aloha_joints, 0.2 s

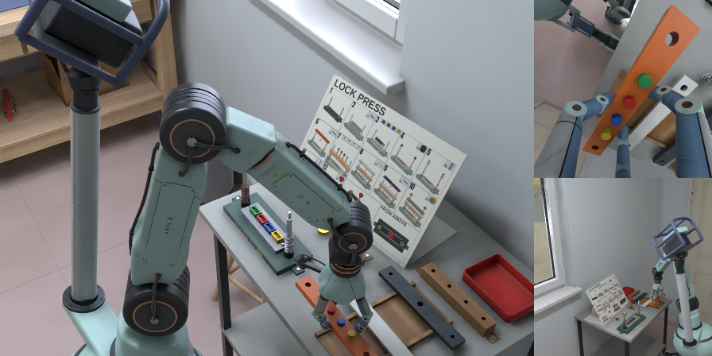R joints 34 -1 128 7 46 -34, 258 -180 882, -5 1 -100, 100 -9 -5, 60, tips 0 -24 150, 40 23 148, -39 23 149. Torso joints 149. Base. Camera -353 -783 1990, 45 61 -65, 81 -59 0
[0.588, -0.017, 2.239, 0.129, 0.806, -0.587, 0.42, 0.000, -0.024, 0.150, 0.040, 0.023, 0.148, -0.039, 0.023, 0.149, 0.149, 0.000, 0.000, 0.000]

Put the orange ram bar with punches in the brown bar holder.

[0.637, 0.074, 2.211, 0.134, 0.742, -0.644, 0.32, 0.000, -0.008, 0.144, 0.039, 0.011, 0.147, -0.039, 0.011, 0.148, 0.149, 0.000, 0.000, 0.000]
